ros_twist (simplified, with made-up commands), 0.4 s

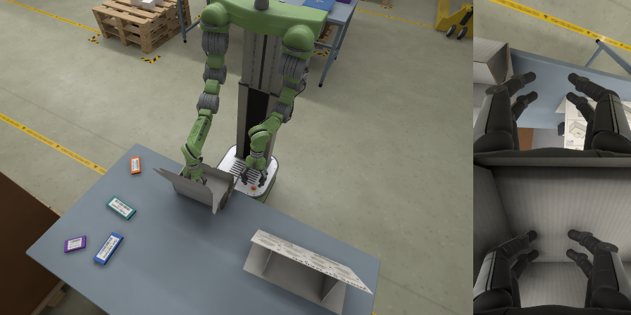R 584 -54 821, 14 2 -99, -10 100 1, 48, tips 19 -31 147, 18 33 147, -18 32 146, -18 -32 147. L 471 221 912, 33 13 -93, -26 96 4, 50, tips 18 32 146, 18 -34 147, -18 -33 147, -18 34 147. Base. Camera 1079 416 1959, -54 -25 -80, -46 89 2

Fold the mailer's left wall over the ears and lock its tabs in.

right_twist: {linear: {x: 0.000, y: 0.000, z: 0.000}, angular: {x: 0.00, y: 0.00, z: 0.00}}
right_gripper: {position: 0.065}
right_thumb: {thumb_x: -0.001, thumb_y: -0.003, thumb_z: 0.000}
right_index: {index_x: 0.000, index_y: -0.002, index_z: 0.000}
right_middle: {middle_x: 0.000, middle_y: 0.000, middle_z: 0.000}
right_ring: {ring_x: 0.000, ring_y: 0.000, ring_z: 0.000}
left_twist: {linear: {x: 0.074, y: -0.057, z: -0.017}, angular: {x: -0.47, y: 0.20, z: -0.44}}
left_gripper: {position: 0.014}
left_thumb: {thumb_x: 0.000, thumb_y: -0.023, thumb_z: -0.005}
left_index: {index_x: 0.000, index_y: 0.033, index_z: -0.010}
left_middle: {middle_x: 0.000, middle_y: 0.032, middle_z: -0.010}
left_ring: {ring_x: 0.000, ring_y: -0.032, ring_z: -0.010}
cmd_vel: {linear: {x: 0.000, y: 0.000}, angular: {z: 0.000}}
